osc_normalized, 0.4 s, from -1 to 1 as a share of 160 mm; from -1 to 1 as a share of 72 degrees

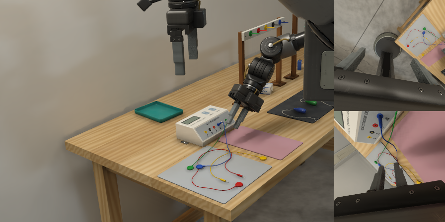R 359 -393 75, 39 59 -71, -67 -35 -66, 22. L 382 61 427, 0 0 -100, 0 -100 0, 110. Camera 127 1011 713, 29 -88 -38, -96 -28 -8

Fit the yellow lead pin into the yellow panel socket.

[-0.042, 0.260, -0.002, -0.105, 0.011, 0.461, 0.59, 0.000, 0.000, 0.000, 0.000, 0.000, 0.000, -1.00]
